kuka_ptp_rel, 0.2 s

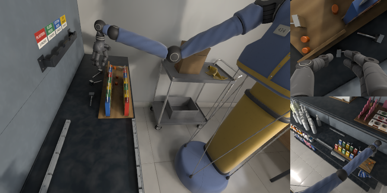R joints 47 13 17 56 0 -102 -68, 992 -547 77, 6 6 -100, 68 73 9, 32, tips 0 -28 176, 15 26 179, -15 27 178. Torso joints 939. Base. Camera 974 444 583, -29 -73 -63, -96 25 14

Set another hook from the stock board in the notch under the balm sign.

PTP_REL {A1 -0.11, A2 -0.02, A3 0.04, A4 0.22, A5 0.00, A6 -0.11, A7 -0.01}
GRIP(31.7)
